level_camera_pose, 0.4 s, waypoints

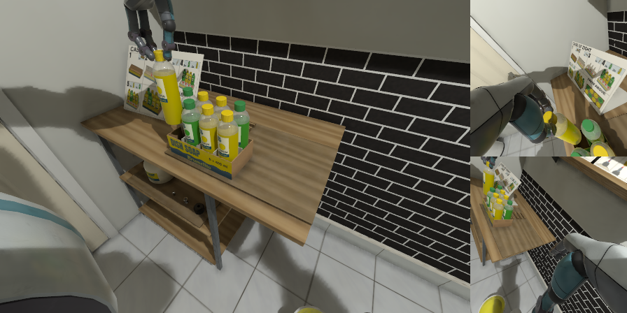R 377 108 115, 0 100 0, 1 0 100, 119, tips 21 -14 152, 30 130 154, 6 130 155. L -196 113 543, -1 100 0, 92 1 -39, 21, tips 21 -35 153, 30 -79 155, 6 -73 154. Base. Camera 451, 0 65 76, 100 0 0
R594527279500600500501500600119t500500500i500500500m500500500 L451528386499600500592501461021t500500500i500500500m500500500 B500500500

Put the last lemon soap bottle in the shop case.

L451535386499600500594501465006t502477493i499517494m501507497
